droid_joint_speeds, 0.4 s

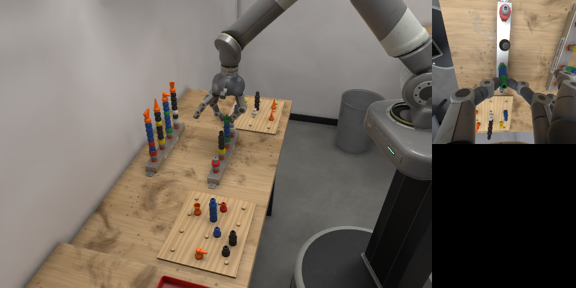R joints 27 36 -5 99 -8 49 -24, 556 -296 162, 5 -2 -100, 92 -40 5, 12, tips 0 -19 175, 30 107 170, 0 16 177, -30 107 170. Torso joints 805. Base. Camera 708 776 840, -8 -80 -60, -99 12 -2

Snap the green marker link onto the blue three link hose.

[-0.01, -0.04, -0.01, 0.01, -0.01, 0.04, -0.01, 1.00, 0.000, 0.004, -0.002, 0.000, -0.005, 0.004, 0.000, -0.006, -0.003, 0.000, -0.007, 0.003, 0.002, 0.000, 0.000, 0.000]
